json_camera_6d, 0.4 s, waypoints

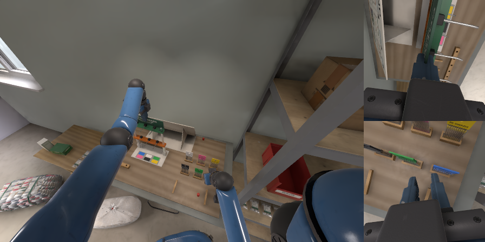R 153 314 732, -6 31 95, 99 -11 10, 24. L -229 -14 804, 0 73 69, -33 65 -69, 3. Base. Head -12 44. Camera 1673, 0 -72 -69
{"right": {"position": [0.153, 0.314, 0.732], "rotation": [-0.136, -0.945, 0.299, 0.989, -0.109, 0.103], "gripper": 0.024}, "left": {"position": [-0.229, -0.014, 0.804], "rotation": [0.943, 0.229, -0.242, -0.333, 0.647, -0.686], "gripper": 0.003}, "base": [0.000, 0.000, 0.000], "head": [-0.202, 0.762]}

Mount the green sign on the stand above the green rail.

{"right": {"position": [0.153, 0.314, 0.732], "rotation": [-0.133, -0.946, 0.297, 0.989, -0.108, 0.100], "gripper": 0.024}, "left": {"position": [-0.231, -0.007, 0.805], "rotation": [0.942, 0.229, -0.244, -0.335, 0.647, -0.685], "gripper": 0.000}, "base": [0.000, 0.000, 0.000], "head": [-0.198, 0.764]}
